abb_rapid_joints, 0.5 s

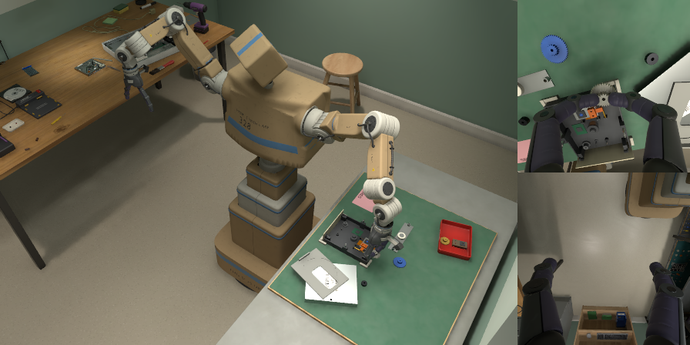R joints -3 146 9 97 -78 55 21, 308 -468 268, 0 0 -100, 0 100 0, 126, tips 0 -74 146, 0 74 147. L joints -15 132 -28 89 -37 40 -89, 281 639 78, 1 0 -100, 97 -24 1, 10, tips 0 14 130, 0 -13 130. Torso joints 391. Base. Camera 1236 888 1386, -56 -44 -70, -60 80 -2
T_ROB_R: MoveAbsJ [-2.8,146.5,8.8,96.7,-78.0,55.2,21.0], vmax, fine, tool0;
T_ROB_R: g_MoveTo 126.1;
T_ROB_R: Set_thumb [0.0,-74.4,146.1];
T_ROB_R: Set_index [0.0,73.6,146.7];
T_ROB_L: MoveAbsJ [-15.4,131.9,-28.4,88.6,-37.1,40.0,-88.6], vmax, fine, tool0;
T_ROB_L: g_MoveTo 10.1;
T_ROB_L: Set_thumb [0.0,13.6,129.9];
T_ROB_L: Set_index [0.0,-13.2,130.1];
Set_torso [391.4];
Set_base [0.0,0.0,0.0];

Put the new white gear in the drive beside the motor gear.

T_ROB_R: MoveAbsJ [-2.9,146.4,8.8,96.6,-77.9,55.1,21.0], vmax, fine, tool0;
T_ROB_L: MoveAbsJ [4.8,134.3,-28.6,123.9,-44.2,23.8,-77.4], vmax, fine, tool0;
T_ROB_L: g_MoveTo 7.6;
T_ROB_L: Set_thumb [0.0,11.7,129.0];
T_ROB_L: Set_index [0.0,-11.2,129.2];
Set_base [-0.1,0.0,0.0];
